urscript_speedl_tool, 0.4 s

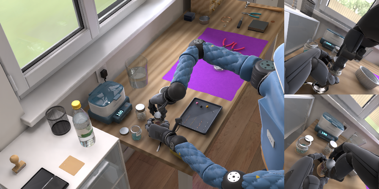R -25 1025 1002, -1 100 0, -66 0 75, 34, tips 18 19 123, 26 70 124, 6 70 124, -13 42 57. L -26 1069 998, 13 44 89, 99 0 -14, 43, tips 17 -15 124, 26 -74 124, 6 -75 124, -14 -43 56. Camera 1847, -6 66 74, 100 10 0

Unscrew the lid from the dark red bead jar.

speedl(in_tool([-0.006, 0.000, 0.001, 0.00, 0.00, -0.62]), a=5) # right
rq_move(208) # right
set_thumb([0.005, 0.028, -0.027]) # right
set_index([0.000, -0.016, -0.009]) # right
set_middle([0.000, -0.011, -0.007]) # right
set_ring([0.000, 0.000, 0.000]) # right
speedl(in_tool([0.000, 0.001, 0.000, 0.00, 0.00, 0.00]), a=5) # left
rq_move(180) # left
set_thumb([0.000, 0.000, 0.000]) # left
set_index([0.002, -0.004, 0.001]) # left
set_middle([0.000, 0.000, 0.000]) # left
set_ring([0.000, 0.000, 0.000]) # left
